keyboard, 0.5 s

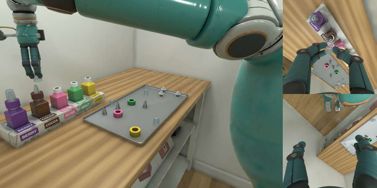R 414 8 702, 0 100 0, -95 0 -31, 126, tips 0 -75 146, 12 74 147, -12 74 147. L -337 170 557, 0 100 0, -32 0 95, 13, tips 0 15 145, 12 -15 146, -12 -16 146. Base. Camera 1170, 1 39 92, 100 -3 0

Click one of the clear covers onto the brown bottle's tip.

L> a12 f5 w1 q1 x13
